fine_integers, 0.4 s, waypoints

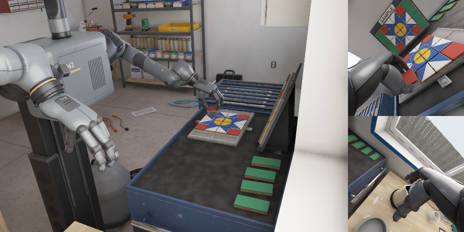R 418 -332 272, -1 0 -100, 100 0 -1, 96, tips 17 -13 122, 29 106 123, 6 107 125, -18 107 121. L 407 450 50, 23 9 -97, -97 2 -23, 40, tips 17 -17 123, 26 -74 124, 6 -74 124, -14 -42 56. Base. Camera 844 -728 597, -43 80 -42, 89 45 -7
41810,-33187,27159,-22170,-22219,71,9600,1686,-1272,12193,2906,10597,12349,560,10701,12461,-1797,10680,12108,40695,44978,5037,-20464,20647,-1470,3990,1650,-1742,12328,2599,-7384,12449,560,-7381,12425,-1350,-4222,5630,0,0,0

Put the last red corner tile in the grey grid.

41800,-33222,27165,-22170,-22220,65,9600,1682,-1266,12195,2905,10593,12350,560,10697,12462,-1797,10676,12109,40669,44966,4810,-20442,20599,-1478,2517,1739,-2629,12227,2603,-6943,12382,560,-6955,12334,-1331,-4186,5698,-2,4,-3
